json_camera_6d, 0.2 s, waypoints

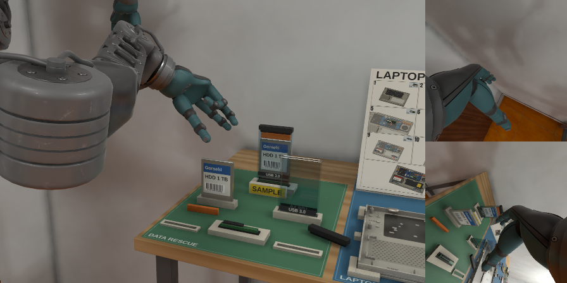R 10 -24 790, 64 76 -7, 40 -25 88, 96, tips 15 -12 123, 23 104 125, 6 105 125, -10 40 66. L -223 -261 1167, 11 96 25, 50 16 -85, 96, tips 15 12 123, 21 -106 124, 4 -106 125, -13 -107 122. Camera 373, 1 -96 -28
{"right": {"position": [0.010, -0.024, 0.790], "rotation": [-0.656, 0.595, 0.465, 0.398, -0.251, 0.883], "gripper": 0.096, "thumb": [0.015, -0.012, 0.123], "index": [0.023, 0.104, 0.125], "middle": [0.006, 0.105, 0.125], "ring": [-0.010, 0.040, 0.066]}, "left": {"position": [-0.223, -0.261, 1.167], "rotation": [0.859, -0.216, 0.465, 0.501, 0.161, -0.851], "gripper": 0.096, "thumb": [0.015, 0.012, 0.123], "index": [0.021, -0.106, 0.124], "middle": [0.004, -0.106, 0.125], "ring": [-0.013, -0.107, 0.122]}}

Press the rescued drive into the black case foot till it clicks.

{"right": {"position": [0.008, -0.008, 0.815], "rotation": [-0.664, 0.591, 0.457, 0.389, -0.249, 0.887], "gripper": 0.078, "thumb": [0.015, 0.000, 0.124], "index": [0.023, 0.091, 0.125], "middle": [0.006, 0.094, 0.125], "ring": [-0.010, 0.040, 0.066]}, "left": {"position": [-0.223, -0.261, 1.167], "rotation": [0.858, -0.216, 0.466, 0.502, 0.161, -0.850], "gripper": 0.096, "thumb": [0.015, 0.012, 0.123], "index": [0.021, -0.106, 0.124], "middle": [0.004, -0.106, 0.125], "ring": [-0.013, -0.107, 0.122]}}
